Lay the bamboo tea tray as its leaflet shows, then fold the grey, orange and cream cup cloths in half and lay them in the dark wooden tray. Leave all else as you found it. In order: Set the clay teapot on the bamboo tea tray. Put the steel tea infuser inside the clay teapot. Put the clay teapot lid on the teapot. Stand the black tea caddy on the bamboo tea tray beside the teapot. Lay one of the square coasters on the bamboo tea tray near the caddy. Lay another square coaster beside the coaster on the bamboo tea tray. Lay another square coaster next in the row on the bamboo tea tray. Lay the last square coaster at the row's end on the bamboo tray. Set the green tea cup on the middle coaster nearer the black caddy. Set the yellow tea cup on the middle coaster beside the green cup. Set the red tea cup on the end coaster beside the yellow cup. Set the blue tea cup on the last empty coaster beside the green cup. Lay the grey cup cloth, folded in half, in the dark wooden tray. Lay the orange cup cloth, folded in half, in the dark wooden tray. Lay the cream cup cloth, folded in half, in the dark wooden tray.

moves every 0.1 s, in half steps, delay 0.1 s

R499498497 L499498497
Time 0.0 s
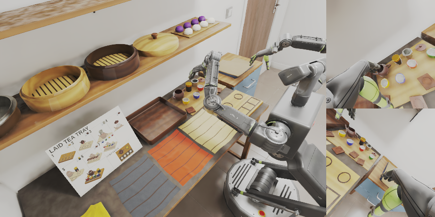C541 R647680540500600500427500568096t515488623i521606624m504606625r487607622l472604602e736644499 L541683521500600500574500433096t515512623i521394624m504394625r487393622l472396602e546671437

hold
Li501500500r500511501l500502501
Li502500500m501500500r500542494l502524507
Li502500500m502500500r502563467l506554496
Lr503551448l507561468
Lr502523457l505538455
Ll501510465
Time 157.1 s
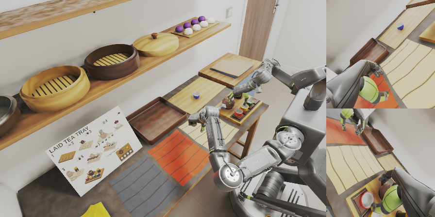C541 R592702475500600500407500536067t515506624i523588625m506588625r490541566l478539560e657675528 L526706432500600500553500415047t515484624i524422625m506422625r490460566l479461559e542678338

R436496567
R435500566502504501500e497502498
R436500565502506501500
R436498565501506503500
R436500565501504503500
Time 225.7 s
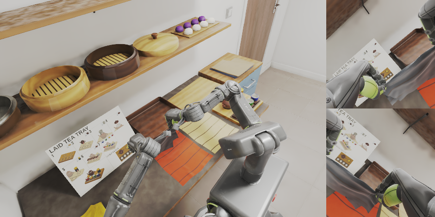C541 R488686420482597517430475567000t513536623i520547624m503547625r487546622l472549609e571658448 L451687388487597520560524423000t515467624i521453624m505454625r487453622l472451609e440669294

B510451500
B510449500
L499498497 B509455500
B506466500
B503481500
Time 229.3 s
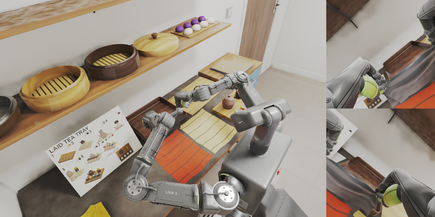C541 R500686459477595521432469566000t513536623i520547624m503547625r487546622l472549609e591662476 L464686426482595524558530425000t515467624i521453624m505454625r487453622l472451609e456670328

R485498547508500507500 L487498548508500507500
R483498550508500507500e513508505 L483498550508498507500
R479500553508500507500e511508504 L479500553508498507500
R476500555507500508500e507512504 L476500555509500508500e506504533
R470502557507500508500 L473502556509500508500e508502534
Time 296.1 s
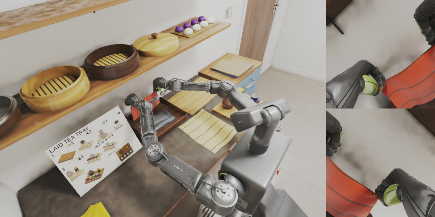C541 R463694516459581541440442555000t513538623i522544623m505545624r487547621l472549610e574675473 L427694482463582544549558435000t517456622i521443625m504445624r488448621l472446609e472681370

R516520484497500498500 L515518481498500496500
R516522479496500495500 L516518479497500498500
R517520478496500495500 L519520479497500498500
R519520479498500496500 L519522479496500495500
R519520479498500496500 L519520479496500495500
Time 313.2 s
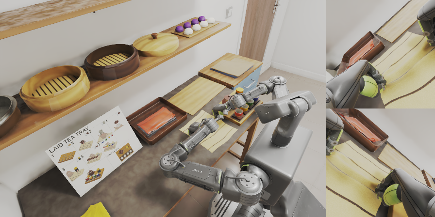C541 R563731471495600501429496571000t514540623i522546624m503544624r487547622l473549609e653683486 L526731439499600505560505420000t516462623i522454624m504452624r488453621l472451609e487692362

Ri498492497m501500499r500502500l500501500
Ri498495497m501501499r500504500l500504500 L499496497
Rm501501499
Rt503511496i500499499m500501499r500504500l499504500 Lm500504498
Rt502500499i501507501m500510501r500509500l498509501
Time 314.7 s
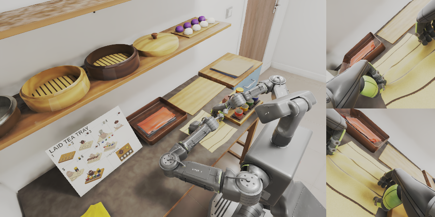C541 R563730469497600499429498570034t515522624i521571625m504571626r487571622l473574609e652683486 L527729439499600505560505420000t516462623i522454624m504452625r488453621l472451609e487691363

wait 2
R501500498
R501508498
R499514497
R499514497
R500514496
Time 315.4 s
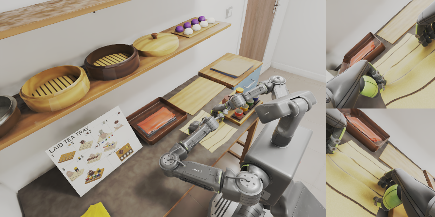C541 R563732469497600499429498570034t515522624i521571625m504571626r487571622l473574609e652683486 L527729439499600505560505420000t516462623i522454624m504452625r488453621l472451609e487691363

R502512497
R501510498
R501508498
hold
hold
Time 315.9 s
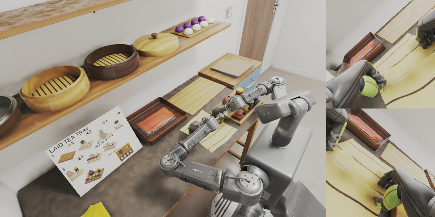C541 R563734469496600500429498570034t515522624i521571625m504571625r487571622l473574609e652685486 L527729439499600505560505420000t516462623i522454624m504452625r488453621l472451609e487691363

R501506498
Rt500501500
hold
R501504498
hold
Rm499500500
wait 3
R501506498t499501500
hold
hold
Rt500504500i499498500m501499500r500494500l500494500
Rt501510498i499495499m501498499
Rt501516496i499492498m501496499
R500506500501500498500t501518496i500492498m500495499
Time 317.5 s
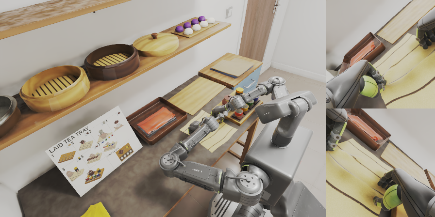C541 R563734469497600499429498570032t515523624i521569625m504571625r487567622l473569609e652685486 L527729439499600505560505420000t516462623i522454624m504452625r488453621l472451609e487691363

Rr500499500l500499500
Rt501506499i500496500m500496500r500498500l500498500
R502504497t500504499i500497500m500496500r500497500l500497500
R502506497i500497499m500496500r500497500l500496500
Rt500503499i500497499m500495500r500497500l500496500
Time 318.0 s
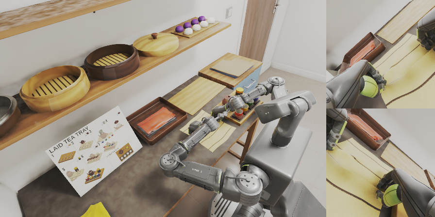C541 R563735470497600500429498570006t516541620i521560624m504566624r487564622l472566609e652685486 L527729439499600505560505420000t516462623i522454624m504452625r488453621l472451609e487691363

R503506495i500497500
Rr500498500
R503508495498502499500t500502500i500498500r500498500l500499500
Ri500497499m500497500r500498500l500499500
R504508493498500499500t500502500r500498500l500498500
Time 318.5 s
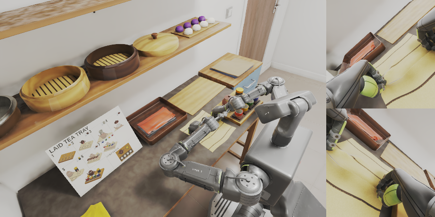C541 R563735470496600500429497570001t516544620i521557623m504563623r487560622l472562609e652685486 L527729439499600505560505420000t516462623i522454624m504452625r488453621l472451609e487691363

Rt500500501i500499500m500497501
Rt500498501i500500501m500498501
Rt500496502i500501501r500499500l500499500
Rt500495502i500502501m500498501r500498500l500498500
Rt500495502
Rt499495502
R505508496t500499500i501500500
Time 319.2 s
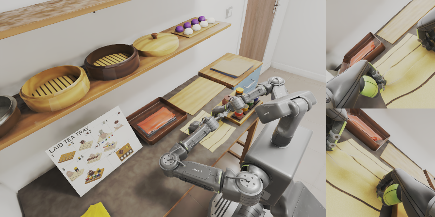C541 R563735470496600501429497570002t516542622i521557624m504562624r487556622l472558609e652685486 L527729439499600505560505420000t516462623i522454624m504452625r488453621l472451609e487691363

R505506496t500505498i500497499m500496500
Rt501507497i500495498m500495499
R503504495
Rm500497500r500499500
hold
R503504495l500499500
Rt501504499m500498500
hold
Ri499496499
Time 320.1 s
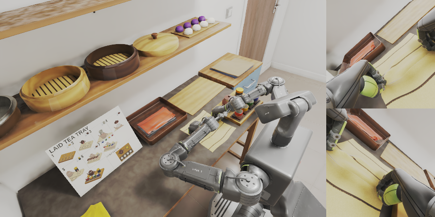C541 R563735470496600500429497570000t516546621i521556623m504557623r487555621l472557609e652685486 L527729439499600505560505420000t516462623i522454624m504452625r488453621l472451609e487691363

Rt501505498r500499500l500499500
Ri500495499m500498500
hold
Rm500498500
R502504497t501505498r500499500
Ri499495498l500499500
R502502497
R503498495 L499494497
R502492497 L499492497
R501488498 L501490498
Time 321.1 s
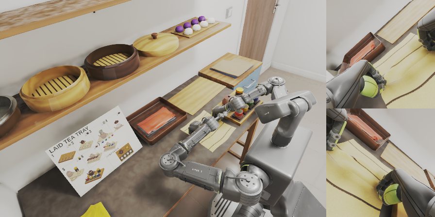C541 R563735469496600500429498570000t515546620i520555624m504555623r487553621l472555609e652685486 L527729439499600505560505420000t516462623i522454624m504452625r488453621l472451609e487691363

R501482498 L501490498
R501480498i500494498 L499490497
R499478497 L499488497
R499480497502500501500t500494504i501499501m500499502r500495500l500496500 L499490497
Rr500497500l500497500 L501494498
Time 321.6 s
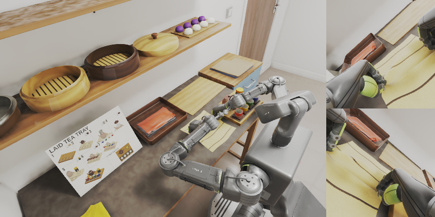C541 R563731469497600500429498571000t515546620i521555624m504555623r487553621l472555609e652683486 L527726439499600505560505420000t516462623i522455624m504452625r488453621l472451609e487689363

R501496498t500496503i500498501m500498501l501498500
Rt500502501i500496500m500496500
Rt500499500i500499500m500501500r500505500l500503500
R499496497t500484500i500515501m500514500r500517500l499517500
Rt500477500i500519501m500521501r500521500l500523501
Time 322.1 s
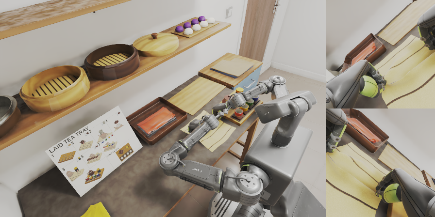C541 R563730469496600500429497571000t515541625i521553625m504552625r487551621l473553609e652683486 L527726439499600505560505420000t516462623i522455624m504452625r488453621l472451609e487689363

R500494500i500519500m500517500
R500494500m500510500r500511500l501511500
hold
R499496497498500499500m500502500
hold
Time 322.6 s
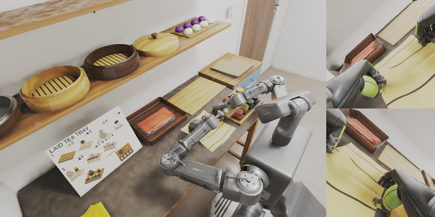C541 R563729470496600500429497571041t515519625i521575626m504574625r487575622l472577610e652683486 L527726439499600505560505420000t516462623i522455624m504452625r488453621l472451609e487689363

R498496499
hold
hold
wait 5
R501500498
R501506498
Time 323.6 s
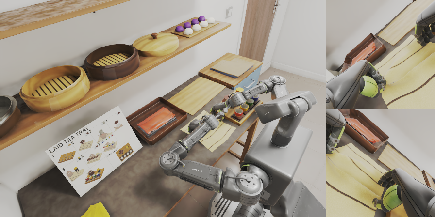C541 R563729470497600499429498571042t515518625i521575626m504575625r487576622l472578610e652683486 L527726439499600505560505420000t516462623i522455624m504452625r488453621l472451609e487689363

R500512496
R500516496
R499516497
R499514497
R499512497
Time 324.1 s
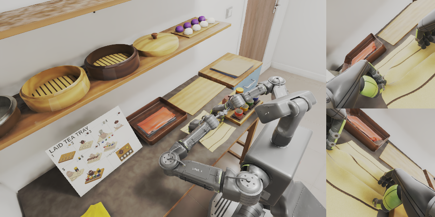C541 R563733470497600499429498571042t515518625i521575626m504575625r487576622l472578610e652684486 L527726439499600505560505420000t516462623i522455624m504452625r488453621l472451609e487689363

R501508498501500498500
R501504498
R501504498
hold
Rt500501500m500501500
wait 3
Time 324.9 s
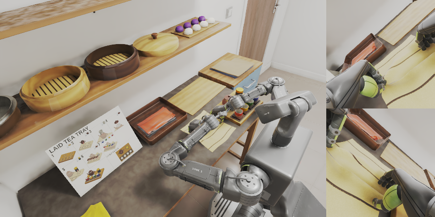C541 R563734470497600499429499570042t515518625i521575626m504575625r487576622l472578610e652685486 L527726439499600505560505420000t516462623i522455624m504452625r488453621l472451609e487689363

hold
R501502498
Rm500501501
Rt500499500i500502500m500503501r500502500l500502500
Rt500498500
R501504498498500499500t500496500i500504500m500506501r500504500l500503500
R502504497t500495500m499507501
Rt500495500m499508501
R501502498t500496500
Rt500495500i499503500m500509501r500502500l500503500
R501502498t500495499i499504499m500509501
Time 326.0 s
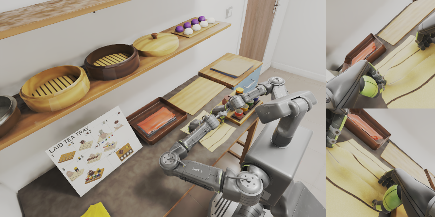C541 R563734469498600499429499570049t515514624i521579626m504578625r487580622l472581610e652685486 L527726439499600505560505420000t516462623i522455624m504452625r488453621l472451609e487689363

R501504498m500509501
Rt500499500i500501500
R501502498i501502501m500510502r500503500l500502500
Ri501501501
Rt500498500i500503500m501512501r500504500l500503500
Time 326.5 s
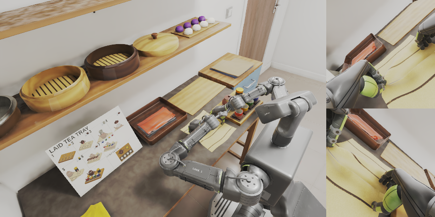C541 R563734469497600499429499570058t515510624i521583626m504583625r487583622l472585610e652685486 L527726439499600505560505420000t516462623i522455624m504452625r488453621l472451609e487689363

R501504498
Rm500510501
hold
Rt500498500i500502500m500509501r500502500l500502499
hold
R501502498
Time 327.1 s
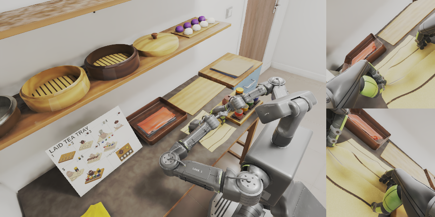C541 R564734469497600499429498570065t515507624i521587625m504589625r487587622l472588609e652685486 L527726439499600505560505420000t516462623i522455624m504452625r488453621l472451609e487689363

Rm500507501
Rt500497500i500502500m500508500r500503500l500502500
Rm500507500
R501504498i500502500
Rm499503501
Rt500498500i500503500m499505501r500502500l501502499
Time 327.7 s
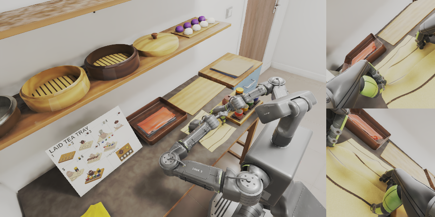C541 R564734469497600499429499570072t515504624i521589625m504594625r487590622l472592608e652685486 L527726439499600505560505420000t516462623i522455624m504452625r488453621l472451609e487689363

Ri500502500m499504501
Rt500496500i500504500m499506500r500504500l500504499
R501504498
Ri500502500
hold
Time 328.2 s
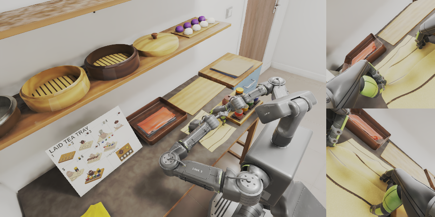C541 R564734469497600499429498570078t515501624i521593625m504595625r487594622l472595607e652685486 L527726439499600505560505420000t516462623i522455624m504452625r488453621l472451609e487689363

Rt500497501i500502500m500506501r501502500l500503499
hold
R501502498t500499500m500506501
R501504498t500499499
Rt500504500i500497500m500499500r500495500l500496502
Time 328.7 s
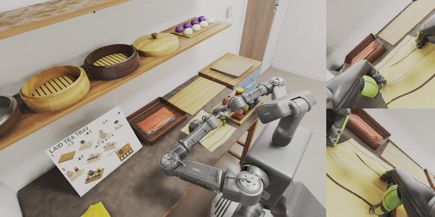C541 R564734469497600499429498570083t515498625i521596625m504597626r488596622l472597606e652685486 L527726439499600505560505420000t516462623i522455624m504452625r488453621l472451609e487689363

Rt500511502i500493501m500496500r500494500l500495502
Rt501512502i500493501m500495500
R501502498t500505500i500499500m500498500r500501500l500501500
Rt500497499i500506499m500501500r500506500l500505498
Rt500491499i500509499m500502500r500507500l500506497
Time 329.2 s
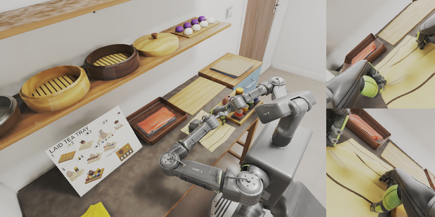C541 R564734469497600499429499570073t515505625i521590626m504596625r488592622l472593608e652685486 L527726439499600505560505420000t516462623i522455624m504452625r488453621l472451609e487689363

Rt500490499r500505500
Rt500492499m500503501
hold
Rt500499500m500504501
Rt500501500m500504500
Rt500502500
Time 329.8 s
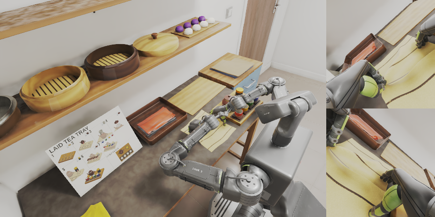C541 R564734469497600499429499570088t515494624i521598625m504597625r488598622l473595607e653685486 L527726439499600505560505420000t516462623i522455624m504452625r488453621l472451609e487689363

Rm500504500
R499496497500500500500
R499494497m500505500
R498492499498500499500m500502500
R501488498m500499500
R501486498t500509500i500491500m500492500r500492500l500491502
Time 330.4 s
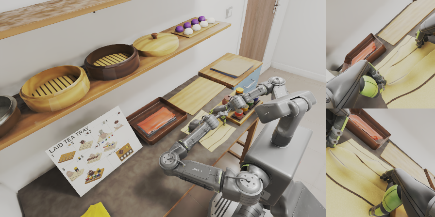C541 R564733469498600499429499571089t515495624i521598625m504601625r488598622l473595607e652685486 L527726439499600505560505420000t516462623i522455624m504452625r488453621l472451609e487689363

Rt500513500i500488500m500488500r500488500l500487502
R498496499t500512500i500488500m500488500r500488500l499487501
Rt500512500i500488500m500488500r500488500l499492499
R498498499t500511500i500488500m500488500r500488500l499491499
R498498499t500511500i500488500m500488500r500488500l500489500
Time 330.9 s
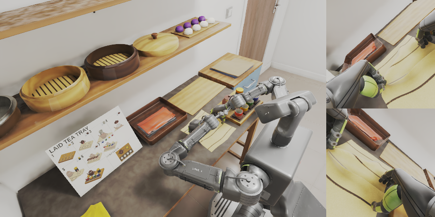C541 R564732469498600498429499571056t515512624i521581625m504584625r488582622l472579609e652684486 L527726439499600505560505420000t516462623i522455624m504452625r488453621l472451609e487689363

R498498499t500510500i500488500m500488500r500488500l500494500
R498498499t500509500i500495500m500488500r500495500l500495500
R498498499t500508500i500494500m500495500r500495500
R498498499t500503500m500495500r500497500
R498498499t500499500i500499500m500499500
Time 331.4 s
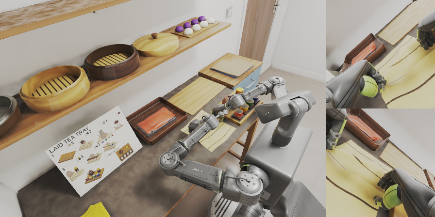C541 R563732469498600498429499571027t515526624i521568626m504568625r488569622l472568609e652684486 L527726439499600505560505420000t516462623i522455624m504452625r488453621l472451609e487689363

R498498499t500505499i500497499m500496499
R498498499t500502500i500498500m500499500
R498498499t501508498i500495499m500498499
R498498499t500499500i500501500m500501500
R500498500
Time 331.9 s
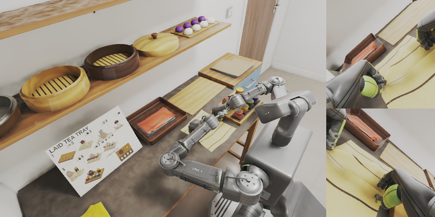C541 R563732470498600498429499571018t515531623i521563625m504565625r488567622l472568609e652684486 L527726439499600505560505420000t516462623i522455624m504452625r488453621l472451609e487689363

R500498500m500501501
R497498501
hold
hold
R498496499
hold
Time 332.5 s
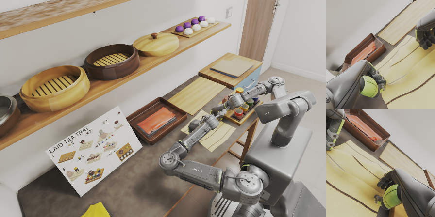C541 R562732470498600498429499571023t515528624i521566625m504566626r488567622l472568609e652685486 L527726439499600505560505420000t516462623i522455624m504452625r488453621l472451609e487689363

hold
hold
R498500499
R498504499
R500508500
R500508500
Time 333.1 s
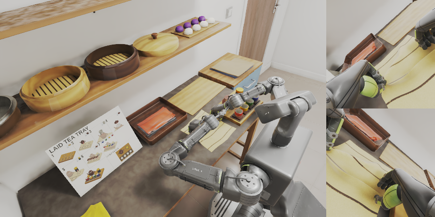C541 R562733471498600498429499570023t515528624i521566625m504566626r488567622l472568609e651685486 L527726439499600505560505420000t516462623i522455624m504452625r488453621l472451609e487689363

R498506499
R499504497
R500504496
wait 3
R502504497
Rt500501501
hold
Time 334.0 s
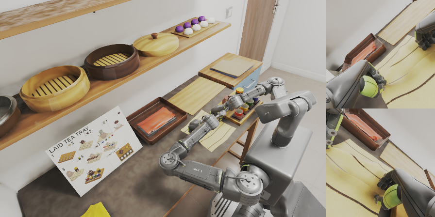C541 R562734471497600499429499571023t515528624i521566625m504565625r488567622l472568609e651685486 L527726439499600505560505420000t516462623i522455624m504452625r488453621l472451609e487689363

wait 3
R499504497
Rt500497500i500502501m499503501r500502500l500502500
R498504499i500502500m499504500
R497502501t500494499i500504500m500507500r500503500l500504500
R497502501m500507501
R497502501t500493499i500504500m500508501r500504500l500504500
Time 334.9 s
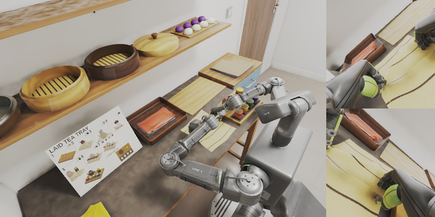C541 R561734471498600499429499571028t515525624i521569625m504569625r488569622l472571609e651685486 L527726439499600505560505420000t516462623i522455624m504452625r488453621l472451609e487689363

R497502501t500494500m500507501
R495504502t500495500i500506500m500510501r500504500l500504500
R495502502t500498500i500506500
R497502501t501498501i500508501m500510502r500504500l501504500
R496504502t501498501i500506501m500509502
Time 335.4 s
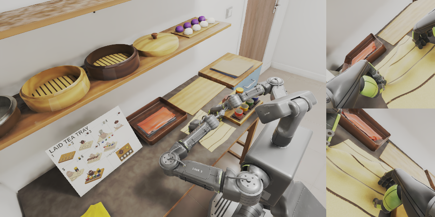C541 R560734472498600499429499571041t515518624i521575625m504575624r488574622l472576609e650686487 L527726439499600505560505420000t516462623i522455624m504452625r488453621l472451609e487689363

R496504502t501496500i500507500m501511501r500504500l500504500
R496504502t501497500
R495504502t500497500m500510501l500502500
Rt500497501
Rt500502500m500504501r500497500l500497500
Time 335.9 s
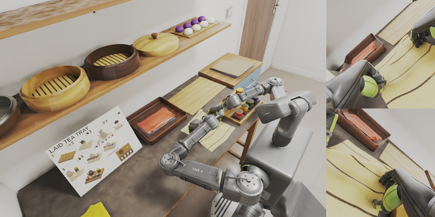C541 R560734473498600499429499570051t515515624i521582625m504581624r488579622l472581609e650686487 L527726439499600505560505420000t516462623i522455624m504452625r488453621l472451609e487689363

Rt501510499i500495500m500499501
Rt501516497i500491499m500496500
Rt501517497i500490499m500495500
Rt501512498i500492499m500494500r500497500l500498500
Rt499486502i500504501m500499501r500503500l500503500
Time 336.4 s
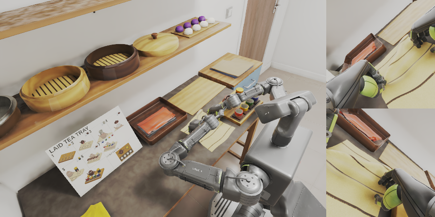C541 R559734473497600499429499570030t516531622i521573624m504579624r488576622l472578609e650686487 L527726439499600505560505420000t516462623i522455624m504452625r488453621l472451609e487689363

Rt499483503
hold
Rt500493500
Rt500493500
Rt500493500m499500501
